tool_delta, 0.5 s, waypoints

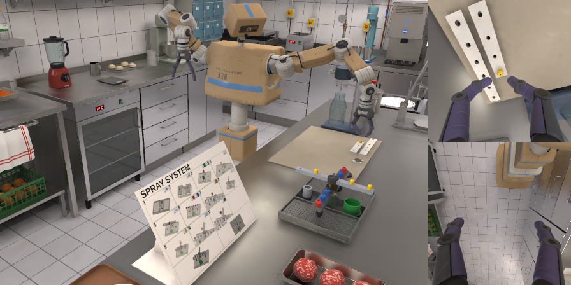R -161 485 2004, 0 100 0, 83 0 -56, 126, tips 0 -74 146, 0 74 147. L 754 700 1743, 7 100 7, -65 0 76, 28, tips 0 22 146, 0 -22 147. Base. Camera 774, 0 40 92, 100 -1 0

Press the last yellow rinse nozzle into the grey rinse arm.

R500499499 L499502534500500501501t500501500i500499499 B499500500
